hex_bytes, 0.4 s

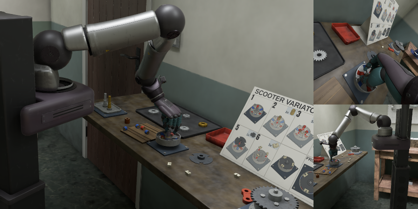R 94 559 1319, 3 100 7, 89 0 -46, 8, tips 16 30 124, 15 63 126, 6 44 72, -10 41 63, -21 39 58. Base. Camera 624, 2 33 94, 100 -7 0

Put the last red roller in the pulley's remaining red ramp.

8805667107E5A388E3E9A8008008008008008008057F681E800802822800800800800800800
